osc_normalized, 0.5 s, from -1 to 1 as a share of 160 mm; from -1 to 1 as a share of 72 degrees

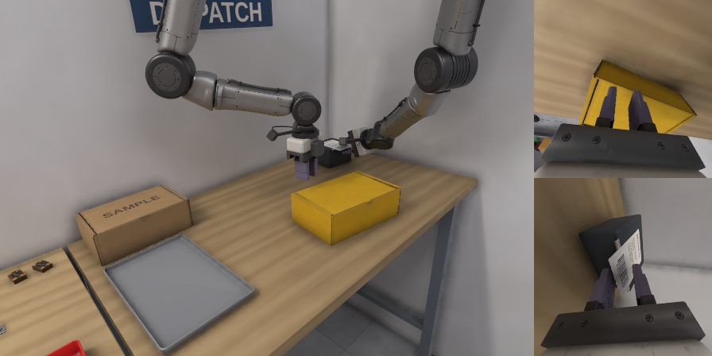R 464 -51 933, 69 59 -42, 32 27 91, 30. L 105 89 978, 0 0 -100, 81 -59 0, 22. Base. Camera -725 72 1321, 91 14 -39, 12 -99 -6

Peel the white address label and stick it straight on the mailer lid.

[0.002, 0.002, 0.001, 0.000, 0.000, 0.000, 1.00, 0.000, 0.000, 0.000, 0.000, 0.000, 0.000, 0.53, 0.000, 0.000, 0.000]
